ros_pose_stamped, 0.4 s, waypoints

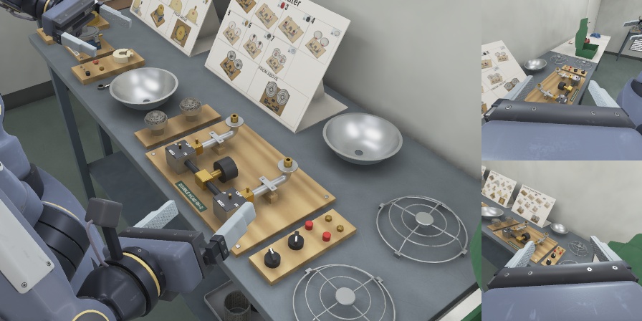R 249 -316 316, 90 41 -17, 44 -81 38, 110. L 366 237 296, 48 -84 -26, -87 -48 -7, 110. Base. Camera 39 -691 765, 44 62 -65, 81 -58 -1
right_pose: {position: {x: 0.2493, y: -0.3156, z: 0.3162}, orientation: {x: -0.700, y: -0.305, z: -0.646, w: 0.012}}
right_gripper: {position: 0.1100}
left_pose: {position: {x: 0.3660, y: 0.2366, z: 0.2962}, orientation: {x: 0.673, y: -0.420, z: 0.538, w: 0.286}}
left_gripper: {position: 0.1100}
base: {forward: 0.0000, left: 0.0000, turn_left: 0.000}

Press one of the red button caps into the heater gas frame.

right_pose: {position: {x: 0.2969, y: -0.3204, z: 0.2219}, orientation: {x: -0.825, y: -0.284, z: -0.477, w: 0.102}}
